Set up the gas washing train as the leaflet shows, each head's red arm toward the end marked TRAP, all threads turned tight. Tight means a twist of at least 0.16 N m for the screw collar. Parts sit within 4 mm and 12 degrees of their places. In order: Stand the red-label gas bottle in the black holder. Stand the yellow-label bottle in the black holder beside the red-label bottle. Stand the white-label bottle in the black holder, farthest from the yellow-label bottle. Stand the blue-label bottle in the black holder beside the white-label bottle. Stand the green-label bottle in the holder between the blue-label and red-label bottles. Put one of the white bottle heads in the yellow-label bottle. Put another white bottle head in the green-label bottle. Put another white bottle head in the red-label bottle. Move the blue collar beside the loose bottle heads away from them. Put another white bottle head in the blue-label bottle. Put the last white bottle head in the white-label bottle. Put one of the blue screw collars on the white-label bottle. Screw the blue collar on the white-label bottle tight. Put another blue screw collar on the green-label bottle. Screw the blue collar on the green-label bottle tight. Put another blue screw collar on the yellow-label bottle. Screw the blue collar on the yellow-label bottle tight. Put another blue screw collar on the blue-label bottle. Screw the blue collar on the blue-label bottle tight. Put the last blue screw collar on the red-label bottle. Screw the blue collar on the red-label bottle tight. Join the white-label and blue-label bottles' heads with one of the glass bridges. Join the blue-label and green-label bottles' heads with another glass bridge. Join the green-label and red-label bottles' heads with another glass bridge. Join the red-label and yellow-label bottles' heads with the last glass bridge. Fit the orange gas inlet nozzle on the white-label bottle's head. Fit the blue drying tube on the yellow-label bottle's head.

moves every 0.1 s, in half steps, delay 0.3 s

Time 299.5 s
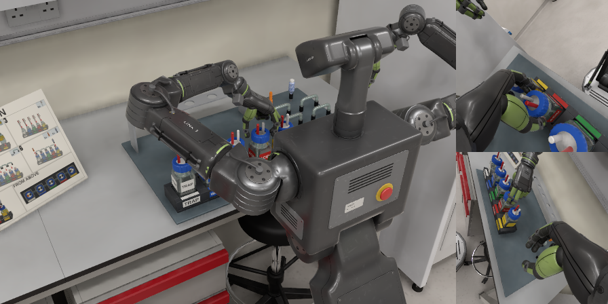C537 R592689580500600500403500525024t515527624i524566625m506566626r490540566l478539560e676680553 L520720566500600499405499470061t515491624i524415625m506416625r490459566l478461559e452661505

L499498497500468500500
L499498497500484500500
L497498497502488501500
L497498497502488501500
L499498497500486500500
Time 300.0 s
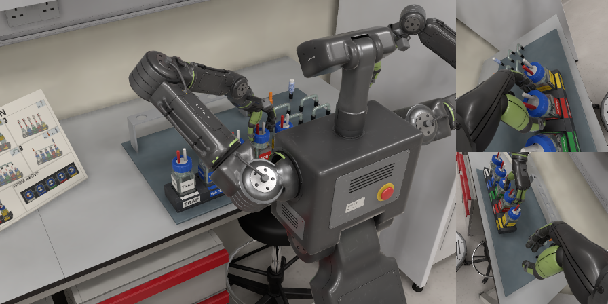C537 R592689581500600500403500525024t515527624i524566625m506566626r490540566l478539560e676680553 L520720566500600499434499425061t515491624i524415625m506416625r490459566l478461559e459638498

L500498496500486500500
L500500496500488500500e539466500
L499500497500488500500
L499498497500488500500
L497498497500486500500
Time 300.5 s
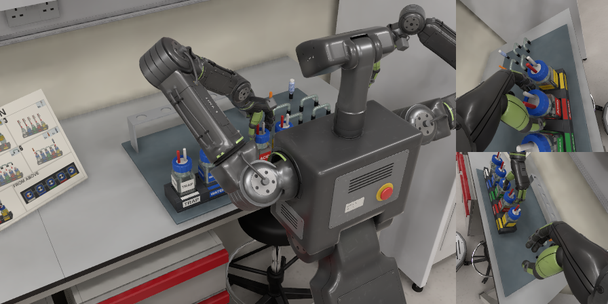C537 R592689581500600500403500525024t515527624i524566625m506566626r490540566l478539560e676680553 L520720566500600500444500417061t515491624i524415625m506416625r490459566l478461559e466630498

L497498497500486500500
L499498497501488503500
L499498497501488503500
L499498497500486500500
L500502491496488498500e522492501
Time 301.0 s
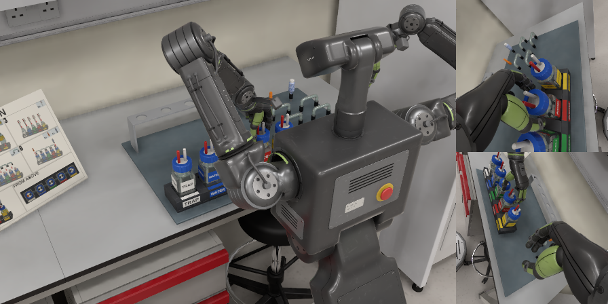C537 R592689581500600500403500525024t515527624i524566625m506566626r490540566l478539560e676680553 L520720566501600500454500411061t515491624i524415625m506416625r490459566l478461559e478622498

L500502491497488501500e487506501
L497500497502478501500e460518502
L497498503504454502500
L500498504504434500500m500501500
L502500501502424501500i500501500e524506524
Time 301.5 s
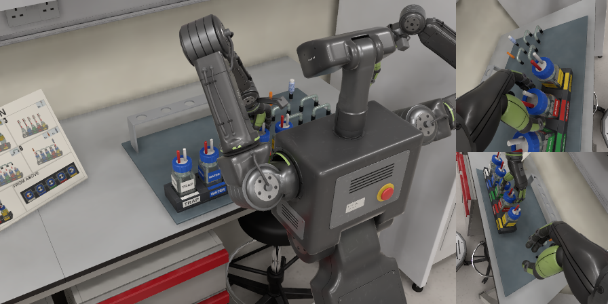C537 R592689581500600500403500525024t515527624i524566625m506566626r490540566l478539560e675680553 L520721565500600498465498406061t515491624i524415625m506415625r490459566l478461559e486618498

L502502501502412501500e532514541
L504504500502398501500e510546561
L501506498502390501500e496576579
L497508497499396502500e505582579
L497504497499434502500e511550549
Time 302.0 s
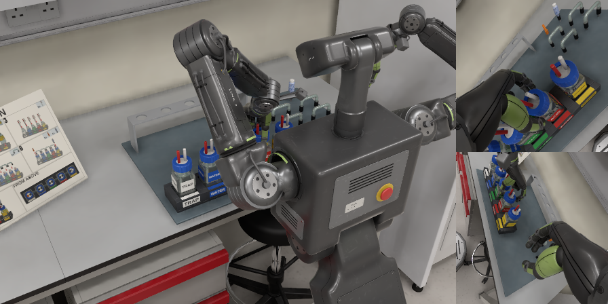C537 R592689580500600500403500525024t515527624i524566625m506566626r490540566l478539560e676680553 L520721566500600500534500406060t515491624i524416625m506416625r490459566l478461559e484623503

hold
hold
L501498494498500499500
hold
L498500499
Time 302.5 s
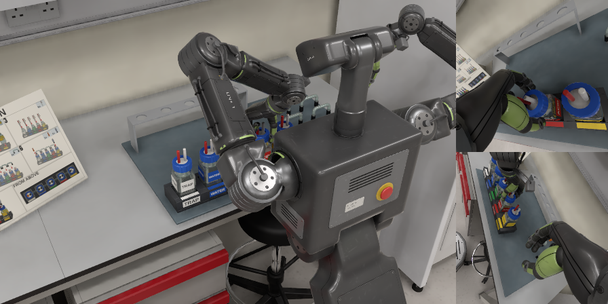C537 R592689581500600500403500525024t515527624i524566625m506566626r490540566l478539560e675680553 L520723566500600501581501442060t515491624i524416625m506416625r490459566l478461559e484637517

hold
hold
L497498497
hold
hold
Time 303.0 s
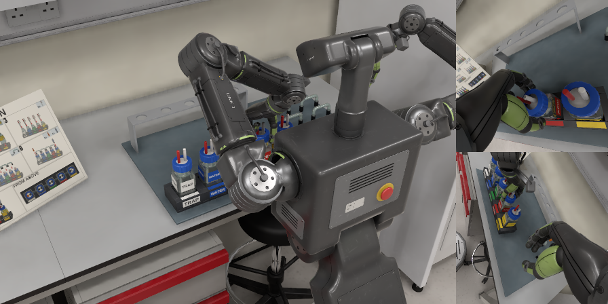C537 R592689581500600500403500525024t515527624i524566625m506566626r490540566l478539560e675680553 L520723566500600500581500442060t515491624i524416625m506416625r490459566l478461559e484637517

hold
Lt500494500i500506500m500506500
Lt500488500i500512500m500512500
Lt500488500i500512500m500512500
L499498497t500497500i500500499m500500499
Lt500491499i499501499m500500499r500500498l501500498
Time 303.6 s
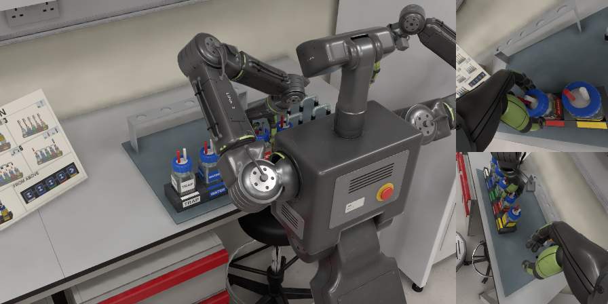C537 R592689581500600500403500525024t515527624i524566625m506566626r490540566l478539560e676680553 L520723566500600500581500442054t515488624i524419626m506419625r490459566l478461559e484637517

Lt501485498i499504499m500503498r500500497
L499498497502508501500i499506500l501499497
L496498498500548500500t501485498i499509499m500508498r500500497
L496500498501590498500t501486498i499510499r500500497l501500498e428502459
L497500497501610498500r500500497l500500498e399528451
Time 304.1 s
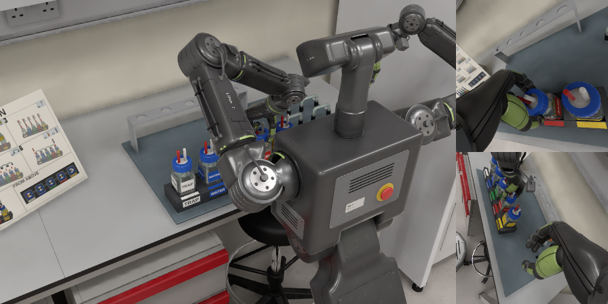C537 R592689581500600500403500525024t515527624i524566625m506566626r490540566l478539560e676680553 L520723566500600500581500441048t515484624i524421625m506422625r490459564l479461558e484637517

L499500497501612498500m500507499r500500497l500500498
L500500500501602498500
L501500498500590500500t500485498r500499497l500499498
L501500498500580500500
L501500498501570498500
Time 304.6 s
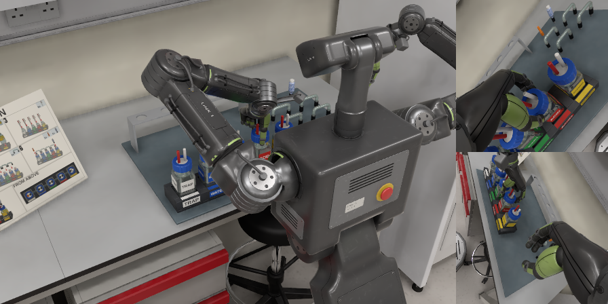C537 R592689580500600500403500525024t515527624i524566625m506566626r490540566l478539560e675680553 L519723566500600500508500400048t516485624i524422625m506423625r490460559l479460554e464641507

L501498498501564498500r499499499l500499498
L501498498501560498500e470556498
L503498499501564498500e462598507
L503498499500570500500r500499499e469622517
L503500499500574500500e488622527
